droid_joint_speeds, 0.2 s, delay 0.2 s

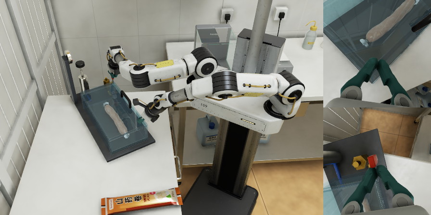R joints 42 98 -83 84 -79 -62 -9, 44 -710 148, -17 -30 -94, -87 48 0, 0. L joints -41 71 39 77 -74 15 -150, 262 -381 140, 5 -59 -81, -100 -9 0, 0. Torso joints 820. Camera 1132 260 1154, -65 -39 -66, -52 86 0

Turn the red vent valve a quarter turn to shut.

[0.24, 0.06, -0.04, -0.33, 0.00, 0.15, 0.10, 1.00, 0.04, -0.05, -0.04, 0.10, -0.03, -0.06, 0.04, 1.00, -0.002]
